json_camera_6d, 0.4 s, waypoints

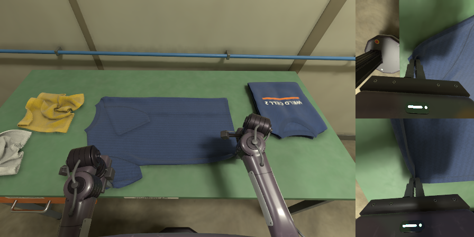R 250 150 714, 0 61 79, -1 -79 61, 4. L -256 239 644, 0 61 79, 0 -79 61, 4. Base. Head 0 52. Camera 1470, 0 -62 -79
{"right": {"position": [0.250, 0.150, 0.714], "rotation": [-1.000, 0.007, -0.001, -0.007, -0.792, 0.610], "gripper": 0.004}, "left": {"position": [-0.256, 0.239, 0.644], "rotation": [-1.000, 0.002, 0.004, 0.001, -0.790, 0.613], "gripper": 0.004}, "base": [0.000, 0.000, 0.000], "head": [0.000, 0.907]}

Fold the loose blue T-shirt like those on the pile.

{"right": {"position": [0.249, 0.147, 0.714], "rotation": [-1.000, 0.000, 0.004, 0.002, -0.791, 0.612], "gripper": 0.005}, "left": {"position": [-0.256, 0.225, 0.637], "rotation": [-1.000, 0.003, 0.005, 0.001, -0.804, 0.595], "gripper": 0.005}, "base": [0.000, 0.000, 0.000], "head": [0.000, 0.907]}
